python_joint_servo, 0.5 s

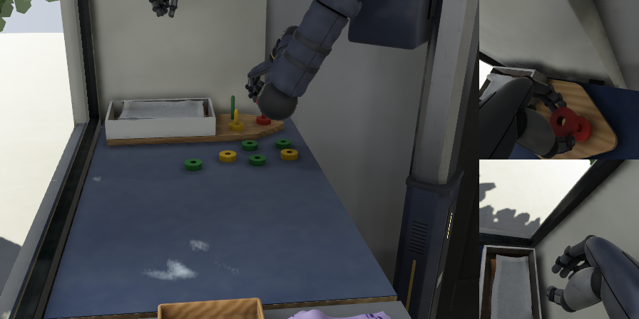R joints 93 -17 -84 49 57 -77 61, 623 195 1293, 0 0 -100, 99 13 0, 20, tips 15 29 124, 21 64 125, 4 65 125, -13 65 121, -28 66 109. L joints 23 16 -63 115 -5 -93 61, 414 1 1032, 0 0 -100, -100 4 0, 41, tips 15 -17 125, 24 -72 126, 6 -73 126, -10 -41 65, -21 -39 59. Torso joints 936. Base. Camera -416 1414 1544, 50 -77 -40, -84 -55 1
right.servo_j([1.631, -0.304, -1.467, 0.853, 0.994, -1.342, 1.070])
right.gripper.move(0.020)
right.move_thumb(0.015, 0.029, 0.124)
right.move_index(0.021, 0.064, 0.125)
right.move_middle(0.004, 0.065, 0.125)
right.move_ring(-0.013, 0.065, 0.121)
right.move_little(-0.028, 0.066, 0.109)
left.servo_j([0.394, 0.280, -1.094, 2.005, -0.087, -1.621, 1.070])
left.gripper.move(0.041)
left.move_thumb(0.015, -0.017, 0.125)
left.move_index(0.024, -0.072, 0.126)
left.move_middle(0.006, -0.073, 0.126)
left.move_ring(-0.010, -0.041, 0.065)
left.move_little(-0.021, -0.039, 0.059)
torso.move(0.936)
base.move(0.000, 0.000, 0.000)

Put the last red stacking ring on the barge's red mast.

right.move_little(-0.027, 0.066, 0.109)
left.servo_j([0.376, 0.285, -1.102, 1.973, -0.103, -1.577, 1.081])
left.gripper.move(0.038)
left.move_thumb(0.015, -0.019, 0.125)
left.move_index(0.024, -0.071, 0.126)
left.move_middle(0.006, -0.072, 0.125)
